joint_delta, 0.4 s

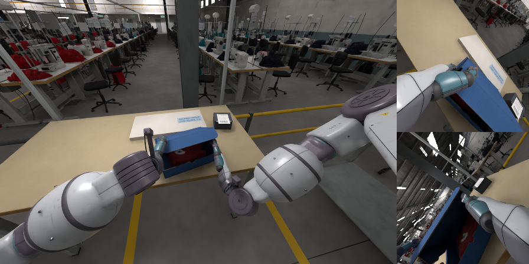R joints -60 134 35 133 138 82 38, 606 -91 111, 58 82 -5, 81 -58 -7, 35, tips 73 128 92, 37 178 120, 6 189 125. L joints 68 39 -56 139 22 -90 155, 609 -6 149, 44 -77 -47, -55 -64 53, 67, tips 89 -95 102, 36 -176 121, 7 -189 126. Torso joints 430. Base. Camera 222 -17 574, 76 -15 -63, -20 -98 0

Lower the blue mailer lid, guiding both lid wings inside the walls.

R497495494501489500501499t500500500i501499501m500500500 L499501501500501503500493t494495498i500501502m500500500 B500500500
